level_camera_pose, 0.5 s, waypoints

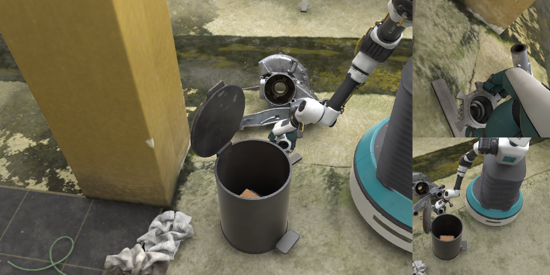R 186 1303 1121, 10 99 -4, -93 10 36, 51, tips 15 14 124, 21 80 125, 4 79 125, -13 86 122, -28 77 110. Camera 1441, -7 74 67, 100 9 0
R546826530510599496407510536051t500500500i500500500m500500500r500500500l500500500

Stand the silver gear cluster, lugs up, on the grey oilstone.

R546836530505599492407508536036t501535490i499481497m500488498r500495500
